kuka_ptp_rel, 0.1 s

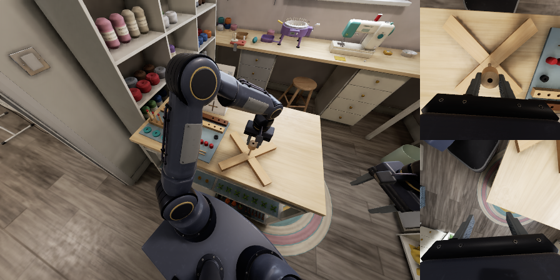R joints -17 8 -15 99 -19 74 57, 406 -260 232, 0 0 -100, 75 66 1, 70. L joints -22 32 -5 98 -19 58 41, 458 112 124, 0 0 -100, -22 98 0, 36. Torso joints 469. Base. Head 37 54. Camera 31 44 674, 47 36 -81, 61 -80 0

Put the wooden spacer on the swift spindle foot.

L: PTP_REL {A1 0.13, A2 0.57, A3 -0.09, A4 0.31, A5 -0.11, A6 -0.89, A7 0.13}
L: GRIP(0.3)
